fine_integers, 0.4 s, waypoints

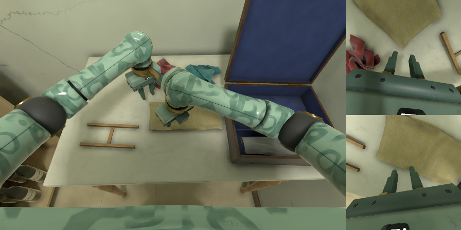R 422 1 67, 14 9 -99, 59 -80 1, 30. L 540 97 66, 1 0 -100, -59 81 0, 30. Base. Head 0 58. Camera 133 0 566, 53 0 -85, 0 -100 0
42170,115,6715,-29326,-9684,-2502,2968,53985,9749,6638,-9749,29723,10,2967,0,0,0,7,10125

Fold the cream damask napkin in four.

41363,6748,5491,-30813,-2687,-3721,2968,53636,8716,5395,-2704,31177,60,2967,-5,10,-3,13,10125
